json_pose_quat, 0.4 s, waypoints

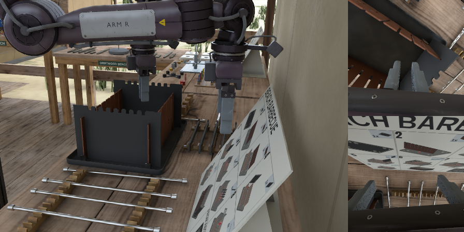R 597 -143 219, 0 0 -100, 0 -100 0, 110. L 389 99 184, 0 0 -100, 34 -94 0, 19. Base. Camera 540 -804 457, -7 94 -34, 100 8 2
{"right": {"position": [0.597, -0.143, 0.219], "rotation": [0.001, 1.000, 0.000, -0.001], "gripper": 0.110}, "left": {"position": [0.389, 0.099, 0.184], "rotation": [0.001, 0.985, 0.175, 0.001], "gripper": 0.019}, "base": [0.000, 0.000, 0.000]}

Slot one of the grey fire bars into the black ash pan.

{"right": {"position": [0.596, -0.144, 0.219], "rotation": [0.001, 1.000, 0.000, 0.000]}, "left": {"position": [0.454, 0.158, 0.172], "rotation": [-0.001, 0.913, 0.407, 0.002]}}
